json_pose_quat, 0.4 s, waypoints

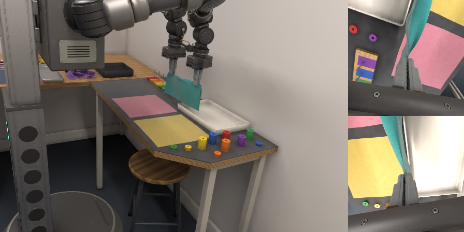R 570 -124 182, 0 0 -100, 99 11 0, 2. L 551 59 182, 0 0 -100, -99 -10 0, 2. Base. Camera -200 -1148 563, 50 77 -40, 86 -51 10
{"right": {"position": [0.570, -0.124, 0.182], "rotation": [0.002, -0.667, -0.745, -0.001], "gripper": 0.002}, "left": {"position": [0.551, 0.059, 0.182], "rotation": [0.000, -0.743, 0.669, 0.000], "gripper": 0.002}, "base": [0.000, 0.000, 0.000]}

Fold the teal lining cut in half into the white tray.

{"right": {"position": [0.570, -0.122, 0.182], "rotation": [0.001, -0.667, -0.745, 0.000], "gripper": 0.000}, "left": {"position": [0.551, 0.061, 0.181], "rotation": [0.000, -0.743, 0.669, -0.001], "gripper": 0.000}, "base": [0.001, 0.000, -0.091]}
